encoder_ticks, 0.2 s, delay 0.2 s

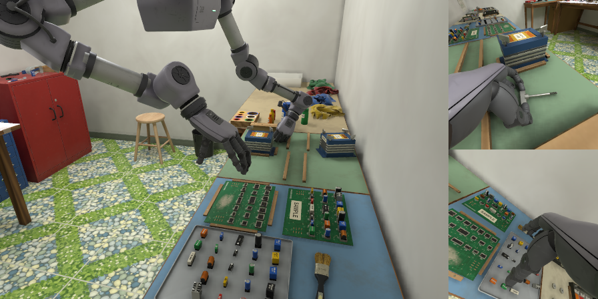R joints -66 53 136 -17 -39 66, 219 -350 1000, 0 0 -100, 100 0 0, 96, tips 15 -12 123, 26 105 124, 5 106 125, -16 106 122, -40 102 103. L joints 13 19 49 45 -99 -100, 266 373 777, -47 10 -88, 7 99 8, 14, tips 16 -26 108, 23 -66 109, 5 -44 68, -11 -40 60, -27 -38 55. Torso joints 618. Base. Camera 400 -974 1316, -25 88 -40, 96 26 -2
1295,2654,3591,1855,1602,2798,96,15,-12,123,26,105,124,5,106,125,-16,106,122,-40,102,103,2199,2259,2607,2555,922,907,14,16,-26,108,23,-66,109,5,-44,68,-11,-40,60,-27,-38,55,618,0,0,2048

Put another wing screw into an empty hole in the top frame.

1295,2655,3591,1855,1601,2799,96,15,-12,123,26,105,124,5,106,125,-16,106,122,-40,102,103,2169,2269,2685,2576,889,943,0,16,-31,107,23,-61,108,5,-45,63,-12,-42,56,-27,-39,52,618,0,0,2048
